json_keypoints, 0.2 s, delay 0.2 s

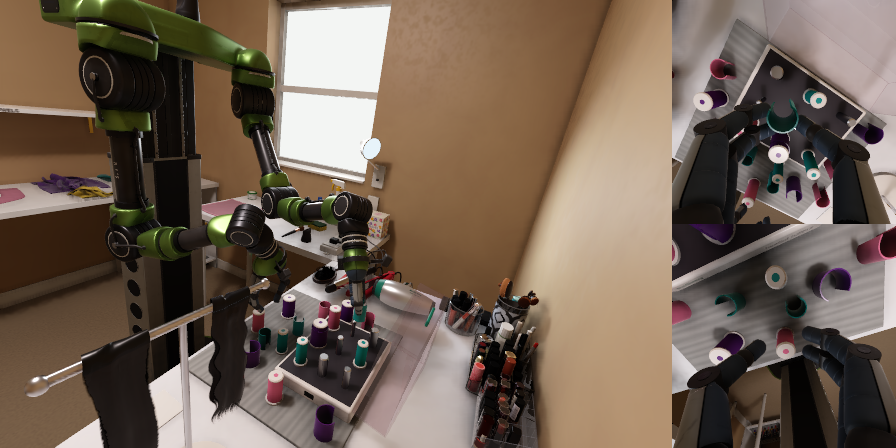R 420 -122 124, 0 -1 -100, -34 -94 1, 39, tips 0 -29 145, 12 28 146, -12 28 146. L 651 -75 176, 17 11 -98, 38 -93 -4, 21, tips 0 19 145, 12 -22 146, -12 -15 146. Base. Camera 811 -703 593, -34 88 -32, 91 40 12
{"right": {"points": [419.9, -120.3, 244.1, 430.0, -93.7, 123.8, 409.7, -149.5, 124.4], "thumb": [0.0, -28.7, 144.9], "index": [11.5, 27.7, 146.3], "middle": [-11.5, 27.8, 146.5]}, "left": {"points": [631.3, -87.6, 293.3, 659.0, -93.6, 174.9, 643.7, -56.1, 176.4], "thumb": [0.0, 19.0, 145.0], "index": [11.5, -22.5, 146.4], "middle": [-11.5, -14.8, 145.9]}, "base": [0.0, 0.0, 0.000]}

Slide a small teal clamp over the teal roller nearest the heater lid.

{"right": {"points": [384.5, -107.8, 223.6, 392.1, -78.8, 103.7, 376.6, -136.1, 103.6], "thumb": [0.0, -28.8, 144.8], "index": [11.5, 27.9, 146.2], "middle": [-11.5, 27.9, 146.4]}, "left": {"points": [668.5, -134.7, 276.9, 694.3, -129.9, 159.2, 681.7, -107.7, 160.1], "thumb": [0.0, 9.4, 142.0], "index": [11.5, -12.7, 143.6], "middle": [-11.5, -9.2, 143.9]}, "base": [-0.1, 0.1, 0.000]}
